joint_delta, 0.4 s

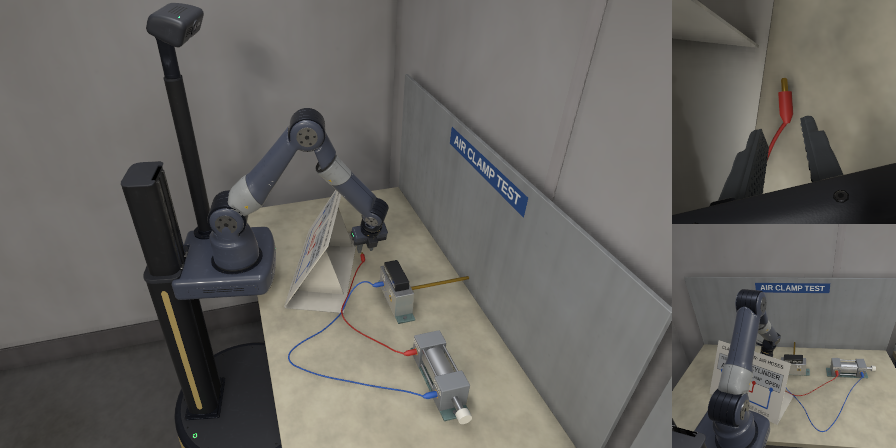R joints 2 48 92 30 50 -125, 485 72 77, -9 38 -92, 98 21 0, 31. Torso joints 592. Base. Camera 329 -1244 1119, 4 82 -58, 100 -6 -3

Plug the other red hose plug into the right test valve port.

R474561496537443476500 B500500500
